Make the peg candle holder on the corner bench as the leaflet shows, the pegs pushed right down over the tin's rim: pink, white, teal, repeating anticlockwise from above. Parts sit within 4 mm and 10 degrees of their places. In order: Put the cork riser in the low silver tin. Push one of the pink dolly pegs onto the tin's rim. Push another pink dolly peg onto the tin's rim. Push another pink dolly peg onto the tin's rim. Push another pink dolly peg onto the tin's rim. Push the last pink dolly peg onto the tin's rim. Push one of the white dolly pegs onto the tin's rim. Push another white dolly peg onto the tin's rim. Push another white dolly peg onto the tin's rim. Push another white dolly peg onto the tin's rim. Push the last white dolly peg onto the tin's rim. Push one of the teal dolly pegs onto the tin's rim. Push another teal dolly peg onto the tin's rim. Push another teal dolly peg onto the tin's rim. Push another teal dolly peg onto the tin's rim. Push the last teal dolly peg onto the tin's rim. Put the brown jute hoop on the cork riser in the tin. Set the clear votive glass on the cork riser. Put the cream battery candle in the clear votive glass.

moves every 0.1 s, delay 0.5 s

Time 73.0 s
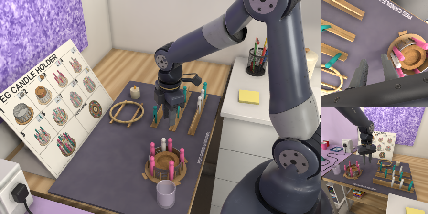C536 R506663454500600500549500413030e556548413

R511502535500481499500
R510503535501481500500
R510502535501482500500
R510502535501482500500
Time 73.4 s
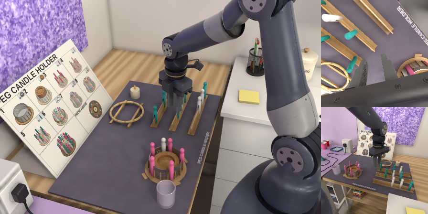C536 R511664474499600500574501433030e556551421

R509502529500484500500
R507502520500489500500
R504500511501494500500
R502499504
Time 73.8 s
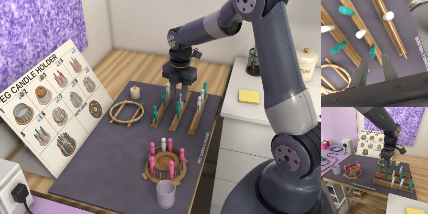C536 R515665487500600500589500454030e555556431

hold
R501500500500500500500
hold
hold
